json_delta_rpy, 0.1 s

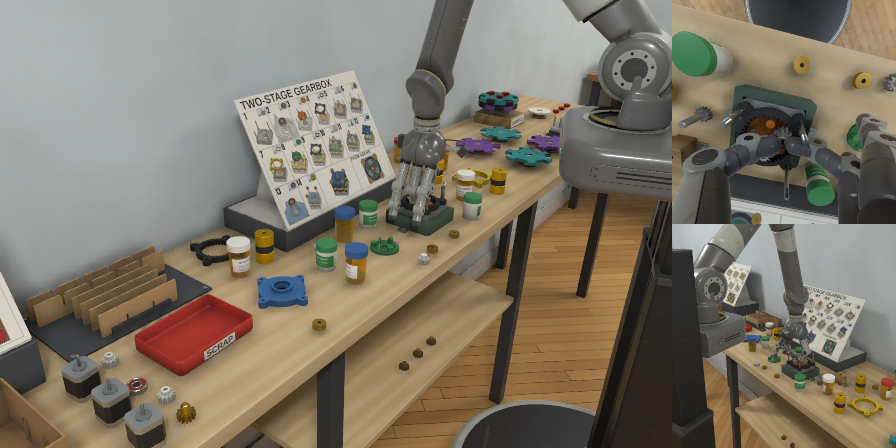R 448 -114 69, 0 -3 -100, 18 98 -3, 6, tips 0 -17 158, 30 101 174, 0 13 160, -30 95 176. Base. Camera 221 1211 647, 28 -85 -44, -95 -32 1

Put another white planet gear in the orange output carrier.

{"arm": {"position": {"x": 0.0, "y": 0.9, "z": -3.1}, "grip": 0.00}}
